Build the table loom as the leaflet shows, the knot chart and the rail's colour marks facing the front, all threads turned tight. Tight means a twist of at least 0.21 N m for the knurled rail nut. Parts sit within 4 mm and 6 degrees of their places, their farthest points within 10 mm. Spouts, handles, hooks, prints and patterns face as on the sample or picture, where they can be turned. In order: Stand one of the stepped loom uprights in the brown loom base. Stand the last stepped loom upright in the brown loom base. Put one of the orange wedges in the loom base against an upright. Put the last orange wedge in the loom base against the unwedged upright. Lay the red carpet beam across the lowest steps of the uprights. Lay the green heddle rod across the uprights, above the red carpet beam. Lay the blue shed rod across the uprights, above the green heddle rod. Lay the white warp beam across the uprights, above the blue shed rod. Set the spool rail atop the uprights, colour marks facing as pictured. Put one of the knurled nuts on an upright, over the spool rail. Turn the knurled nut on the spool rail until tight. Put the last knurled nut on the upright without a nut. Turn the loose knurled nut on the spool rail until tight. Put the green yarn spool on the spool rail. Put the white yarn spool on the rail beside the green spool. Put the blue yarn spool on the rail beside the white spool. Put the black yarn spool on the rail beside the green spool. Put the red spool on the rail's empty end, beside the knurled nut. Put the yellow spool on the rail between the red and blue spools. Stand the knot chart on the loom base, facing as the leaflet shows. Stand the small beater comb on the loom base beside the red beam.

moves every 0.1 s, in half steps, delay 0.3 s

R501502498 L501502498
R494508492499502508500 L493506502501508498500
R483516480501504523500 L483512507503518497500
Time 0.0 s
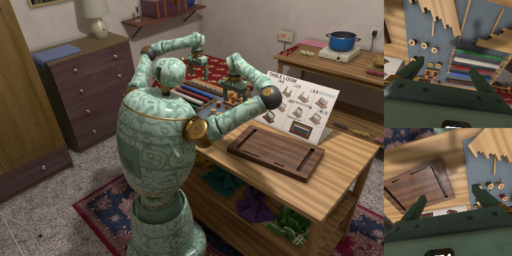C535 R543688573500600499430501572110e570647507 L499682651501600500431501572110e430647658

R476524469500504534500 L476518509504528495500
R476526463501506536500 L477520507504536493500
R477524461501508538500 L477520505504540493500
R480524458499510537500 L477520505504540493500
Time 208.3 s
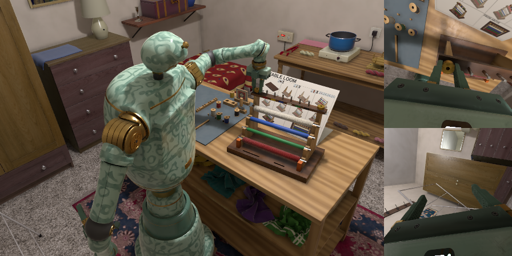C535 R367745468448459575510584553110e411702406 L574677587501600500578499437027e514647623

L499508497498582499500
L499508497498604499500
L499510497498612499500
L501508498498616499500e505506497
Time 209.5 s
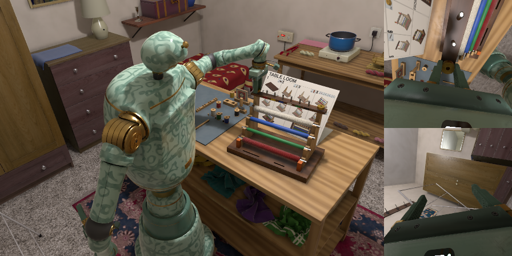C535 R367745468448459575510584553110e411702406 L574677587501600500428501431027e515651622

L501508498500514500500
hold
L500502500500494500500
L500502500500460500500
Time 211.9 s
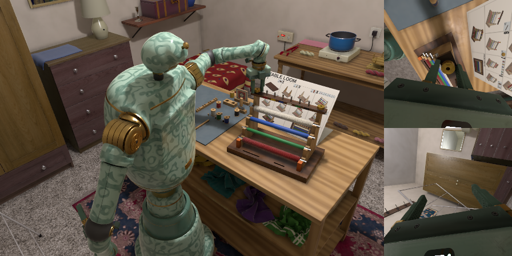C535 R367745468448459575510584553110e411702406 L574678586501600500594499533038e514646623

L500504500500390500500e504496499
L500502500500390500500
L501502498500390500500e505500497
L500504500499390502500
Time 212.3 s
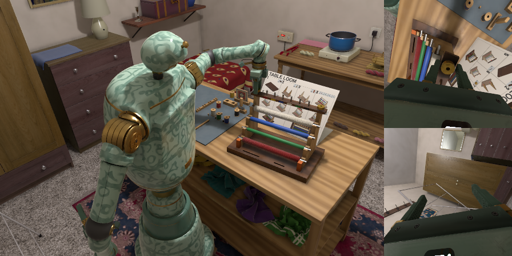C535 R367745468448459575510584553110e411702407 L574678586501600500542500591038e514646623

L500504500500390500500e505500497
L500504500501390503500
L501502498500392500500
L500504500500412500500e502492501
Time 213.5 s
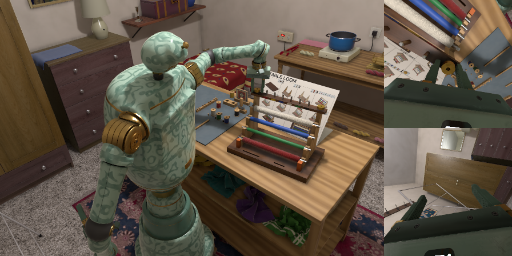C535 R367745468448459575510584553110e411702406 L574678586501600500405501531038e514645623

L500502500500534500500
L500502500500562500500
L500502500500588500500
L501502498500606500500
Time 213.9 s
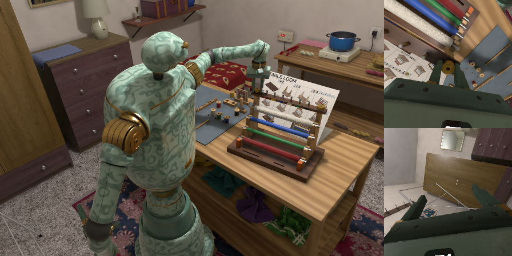C535 R367745468448459575510584553110e411702406 L574678586501600500407501538027e514645623

L501502498498612499500e508518494
L501502498498614499500
L501502498499616497500e508504496
L501502498499616497500
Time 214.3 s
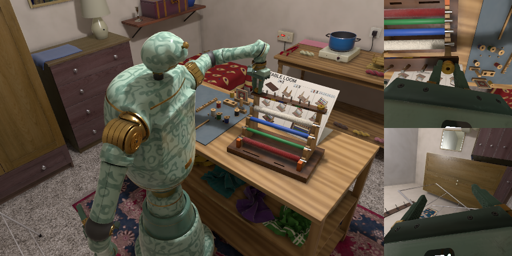C535 R367745468448459575510584553110e411702406 L574678586500600500449500586027e514647623

L501502498498616499500e504496499
L501502498498616499500e502492501
L501502498499616497500e502490501
L501502498498616499500
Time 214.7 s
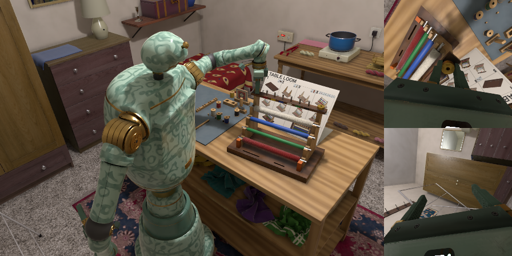C535 R367745468448459575510584553110e411702406 L574678587501600500529500596027e515651622

L501502498498616499500e504496499
L501502498499616497500e502492501
L501502498499614497500
L501502498498616499500e501490503
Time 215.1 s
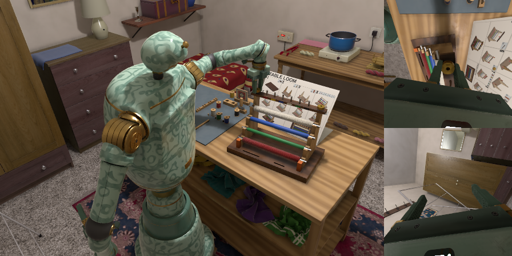C535 R367745468448459575510584553110e411702407 L574678587500600500591500542027e515651622

L501502498498616499500
L501502498499616497500e502492501
L501502498499616497500
L501502498499616497500e502490501
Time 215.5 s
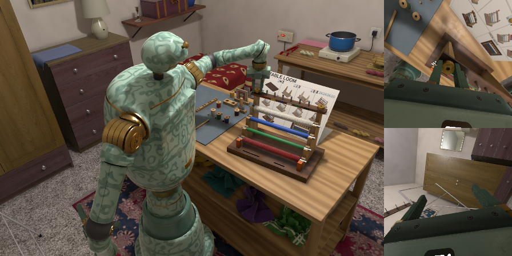C535 R367745468448459575510584553110e411702406 L574678587500600500592500462027e515650622

L501502498498616499500
L501502498498616499500e502494501
L501500498498616499500e502494501
L501500498498616499500
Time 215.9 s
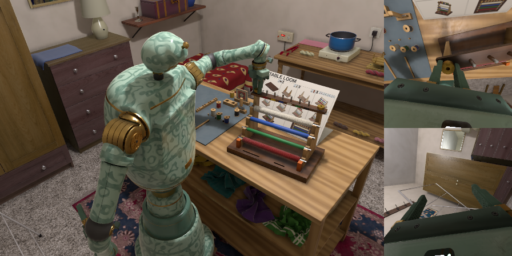C535 R367745468448459575510584553110e411702406 L574678587500600501543500410027e515650622

L501500498496616499500e503500499
L501500498496616499500e499492502
L501500498498612499500
L501500498498594499500
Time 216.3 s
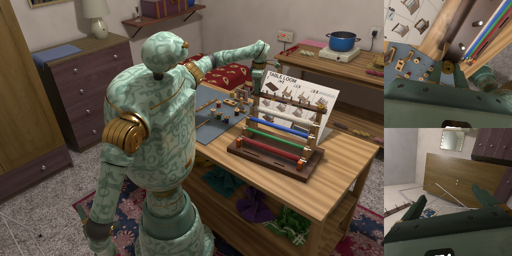C535 R367745468448459575510584553110e411702406 L574678587501600501453501412027e515651622

L501500498498568499500
L501502498498538499500
hold
hold
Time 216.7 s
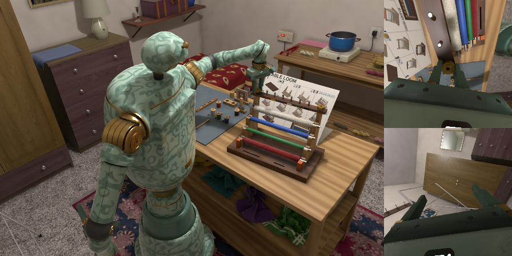C535 R367745468448459575510584553110e411702406 L574678587501600500406501466027e515652621

hold
L501500498500500500511
hold
hold
hold
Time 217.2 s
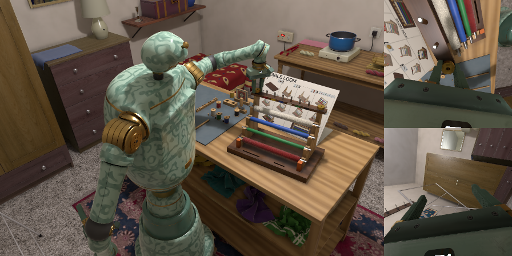C535 R367745468448459575510584553110e411702406 L574678587501600500403501476027e515653621

L500504500498478499500
L500504500500440500500
L499504502500410500500
L500504500500396500500
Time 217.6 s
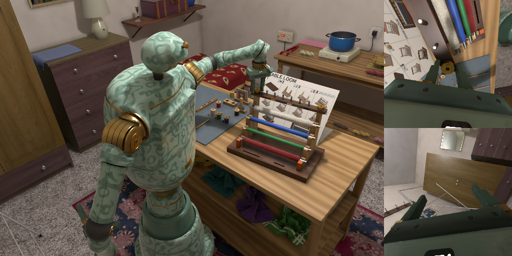C535 R367745468448459575510584553110e411702406 L574678586501600500403501476038e516652621

L502504501500390500500
L502502501501388503500
L500502500502390501500
L500502500500390500500
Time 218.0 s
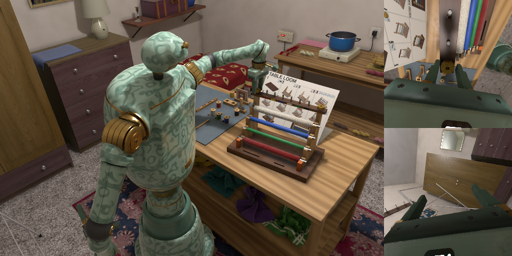C535 R367745468448459575510584553110e411702406 L574678586501600500430501428038e514650622

L500504500500388500500
L500504500500388500500e505498497
L500504500500388500500
L502502501500390500500e504498499
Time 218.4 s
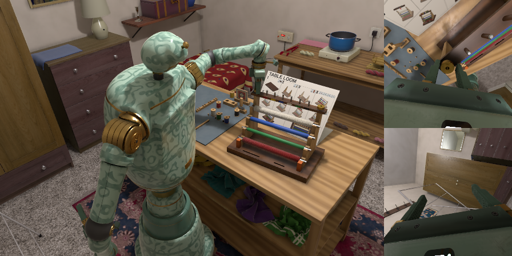C535 R367745468448459575510584553110e411702406 L574678586501600500503500400038e514646623

L499504502499390502500
L500504500499388502500e505500497
L500502500502388501500
L500502500502390501500e504496499
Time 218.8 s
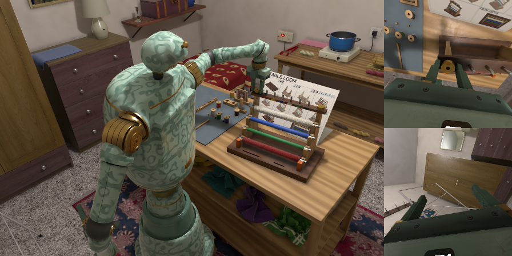C535 R367745468448459575510584553110e411702406 L574678586501600500574499433038e514646623

L500504500499390502500
L503504499500388500500e504496499
L500504500500388500500e505500497
L500502500500388500500
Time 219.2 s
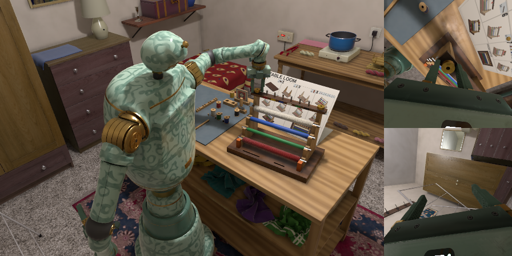C535 R367745468448459575510584553110e411702407 L574678587501600500600499507038e514646623

L500502500500388500500e504492499
L500504500499388502500
L501504498499390502500e504498499
L500502500500390500500
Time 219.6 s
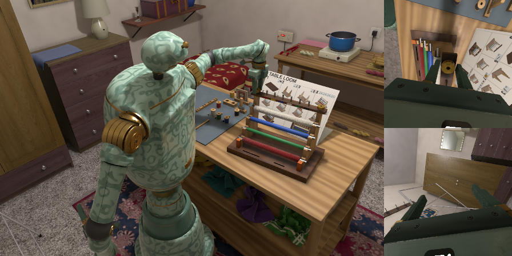C535 R367745468448459575510584553110e411702406 L574678586501600500564499576038e514646623

L500504500500390500500e505498497
L500504500500388500500e503502499
L502504501500388500500
L500504500499388502500
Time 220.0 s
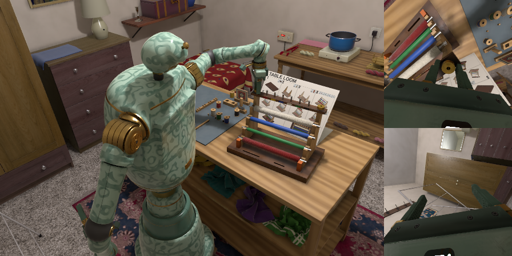C535 R367745468448459575510584553110e411702406 L574678586501600500490500600038e514646623

L500504500499404502462
L500504500500434500500
hold
L500504500500508500500
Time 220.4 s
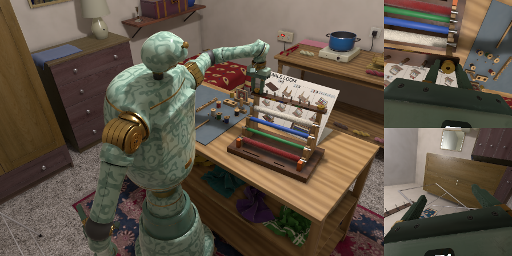C535 R367745468448459575510584553110e411702406 L574678586501600500421501562038e514645623

L500504500500542500500
L500504500500572500500
L500504500500594500500e508514496
L500504500501604498500
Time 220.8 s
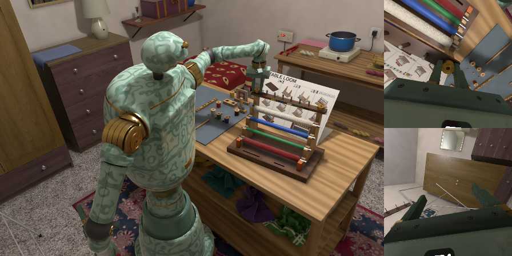C535 R367745468448459575510584553110e411702406 L574678586501600500408501539027e513644623

L501504498501608498500
L501504498498608499500
L501506498498610499500
L501504498498610499500
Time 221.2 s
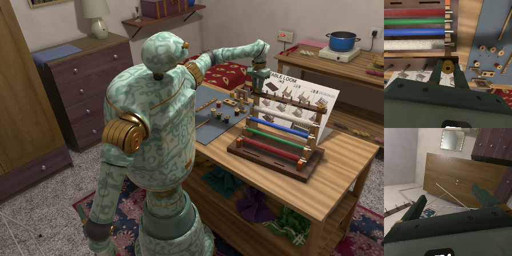C535 R367745468448459575510584553110e411702406 L574678586501600500448500585027e514647623

L501504498498610499500e503502499
L501504498498610499500
L501504498498608499500e502494501
L501504498498608499500e499494502
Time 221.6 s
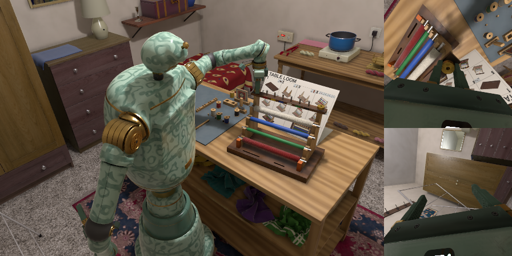C535 R367745468448459575510584553110e411702406 L574678587501600500514499599027e515650622

L501504498498610499500e499492502
L501504498498610499500
L501504498498610499500e502498501
L501504498498610499500e499496502
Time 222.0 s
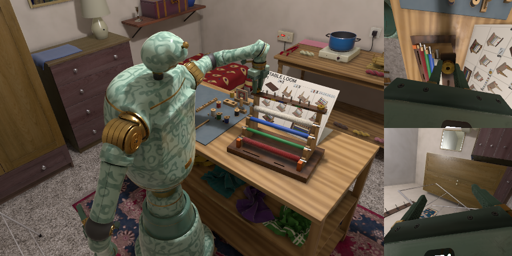C535 R367745468448459575510584553110e411702406 L574678587501600501585499552027e515650622

L501504498498610499500e499492502
L501504498498610499500
L501504498498608499500e502494501
L501504498498608499500e499492502
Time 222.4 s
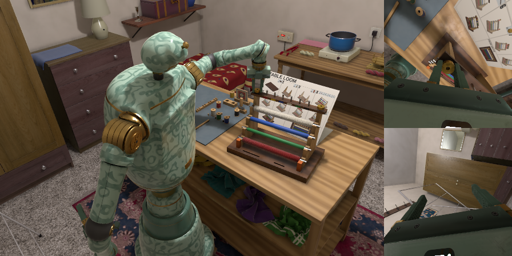C535 R367745468448459575510584553110e411702406 L574678587501600501597500475027e515651622

L499504497498610499500
L499504497498610499500e502494501
L501504498498610499500
L501504498498610499500e502494501
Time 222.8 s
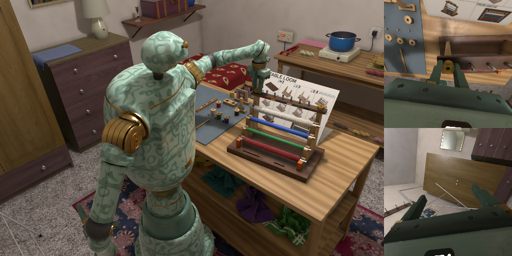C535 R367745468448459575510584553110e411702406 L574678587501600501551500414027e515650622

L501504498498610499500e502492501
L501504498498608499500e502492501
L501504498498610499500e502496501
L501504498498610499500
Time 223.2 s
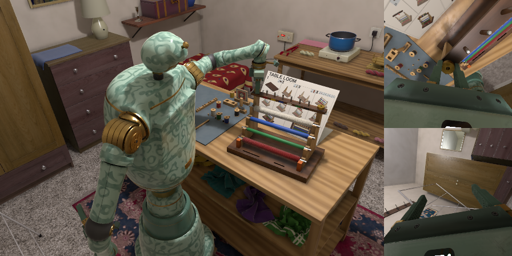C535 R367745468448459575510584553110e411702406 L574678587501600501474501403027e515651622

L501504498498598499500
L501504498498576499500
L501504498497550501500
hold
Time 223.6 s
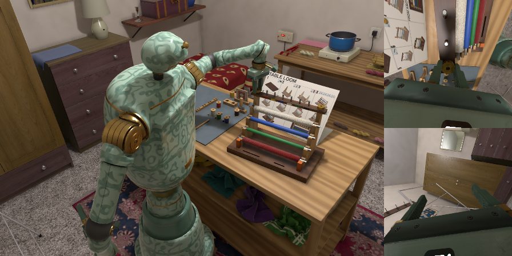C535 R367745468448459575510584553110e411702406 L574678587501600501413501450027e515651622

L501504498498506499500
hold
hold
L501504498500500500511
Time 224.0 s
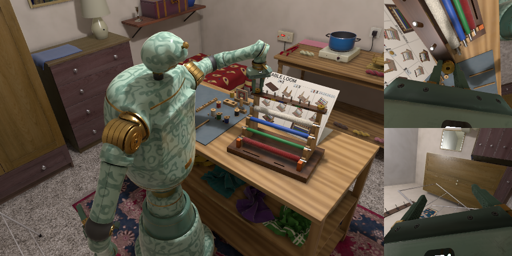C535 R367745468448459575510584553110e411702406 L574678587501600501401501487027e516653621

hold
hold
hold
L500502500498478499500
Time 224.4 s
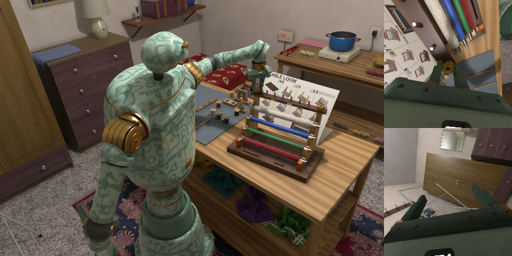C535 R367745468448459575510584553110e411702406 L574678587501600501401501487029e516653621

L500502500500440500500
L500504500499408502500
L502504501499392502500
L501502503500388500500
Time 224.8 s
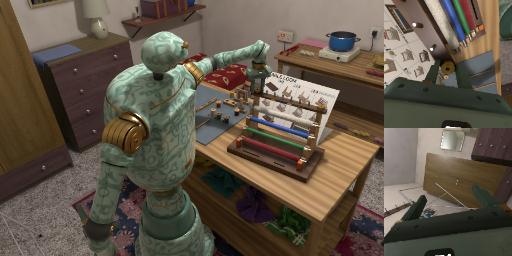C535 R367745468448459575510584553110e411702406 L574678586501600500402501482038e515653621

L499502502502388501500
L500502500502388501500
L500502500500386500500
L500504500500388500500e502488501
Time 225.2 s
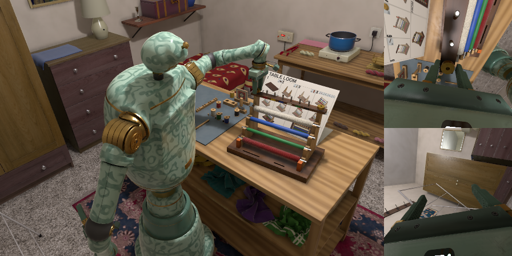C535 R367745468448459575510584553110e411702406 L574678586501600500438500421038e514649622

L500504500500388500500
L502504501502386501500e504494499
L502502501500386500500
L500504500500388500500e505500497
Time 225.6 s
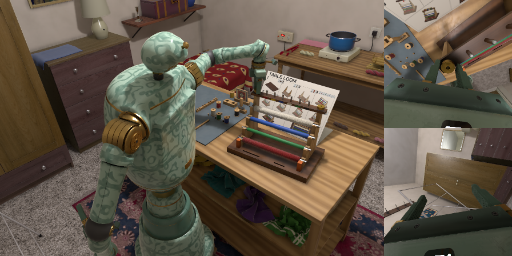C535 R367745468448459575510584553110e411702406 L574678586501600500515500401038e514646623

L498504499499388502500
L500502500499386502500e504494499
L500504500500386500500e505500497
L503504499502386501500
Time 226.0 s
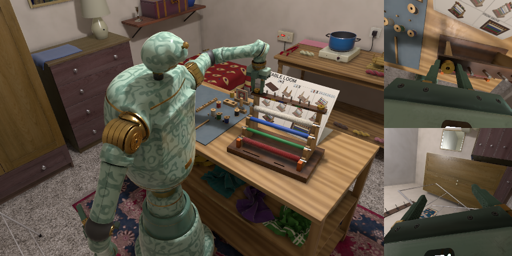C535 R367745468448459575510584553110e411702406 L574678586501600500582499443038e513646623

L500504500499388502500e504494499
L500504500499388502500
L500502500500388500500e503500499
L500502500502386501500
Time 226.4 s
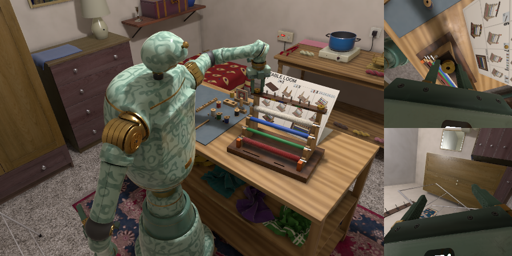C535 R367745468448459575510584553110e411702406 L574678586501600500598499521038e514646623

L500504500500386500500e505500497
L500504500500388500500
L500502500500388500500e504494499
L500504500499386502500e504496499
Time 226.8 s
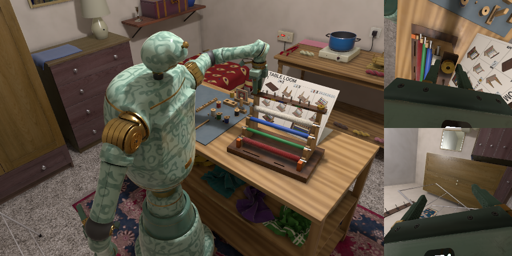C535 R367745468448459575510584553110e411702406 L574678586501600500552499586038e514646623

L501504498499386502500
L502502501500386500500e505498497
L500504500500388500500
L500504500500404500462
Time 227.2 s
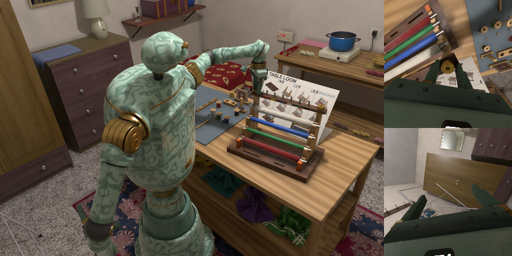C535 R367745468448459575510584553110e411702406 L574678586501600500473500596038e514646623

L500506500500432500500
hold
L500504500500508500500
L500504500500544500500
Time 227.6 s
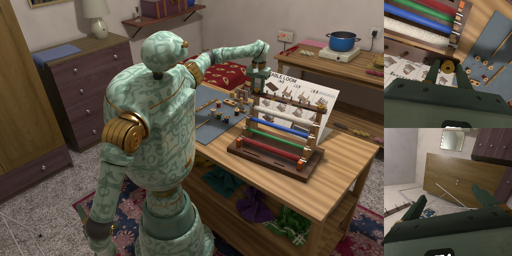C535 R367745468448459575510584553110e411702407 L574678586501600500414501550037e513645623

L500504500500572500500
L500504500500592500500
L501504498500604500500
L501504498498608499500
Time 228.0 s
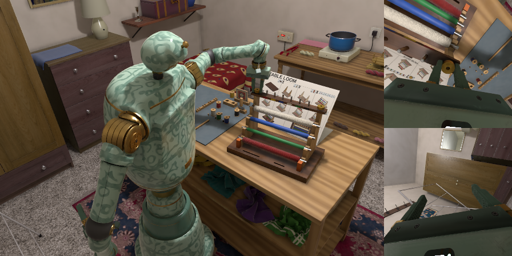C535 R367745468448459575510584553110e411702407 L574678586501600500413501550028e513645623

L501504498498610499500
L501504498499610497500
L501504498499610497500
L501504498498610499500e504500499
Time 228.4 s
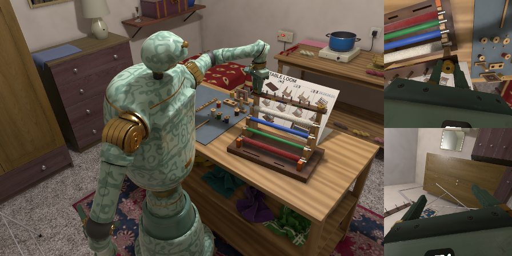C535 R367745468448459575510584553110e411702407 L574678587500600500467500594027e514648622

L501504498498608499500
L501504498498608499500e502496501
L501504498498610499500e502492501
L501504498498610499500
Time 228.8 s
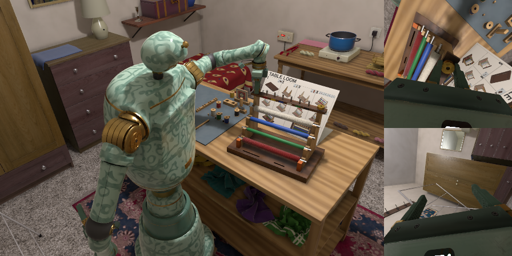C535 R367745468448459575510584553110e411702406 L574678587501600500544499590027e515650622

L501504498500610500500e502496501
L501504498499610497500e502492501
L501504498499610497500
L501504498499608497500e502494501
